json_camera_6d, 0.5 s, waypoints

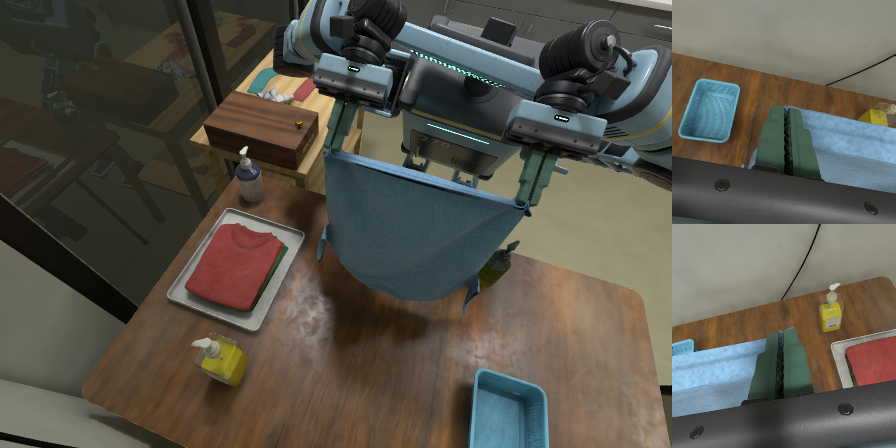R -3 -128 523, -32 95 3, -93 -32 17, 3. L 272 -39 474, -32 95 3, -93 -32 17, 3. Base. Camera 871, 4 -57 -82
{"right": {"position": [-0.003, -0.128, 0.523], "rotation": [-0.171, -0.023, -0.985, -0.932, -0.320, 0.170], "gripper": 0.003}, "left": {"position": [0.272, -0.039, 0.474], "rotation": [-0.167, -0.029, -0.985, -0.934, -0.316, 0.168], "gripper": 0.003}, "base": [0.000, 0.000, 0.000]}

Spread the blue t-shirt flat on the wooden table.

{"right": {"position": [-0.004, -0.128, 0.523], "rotation": [-0.170, -0.023, -0.985, -0.932, -0.320, 0.169], "gripper": 0.001}, "left": {"position": [0.272, -0.039, 0.474], "rotation": [-0.167, -0.029, -0.986, -0.934, -0.314, 0.168], "gripper": 0.000}, "base": [0.000, 0.000, 0.000]}
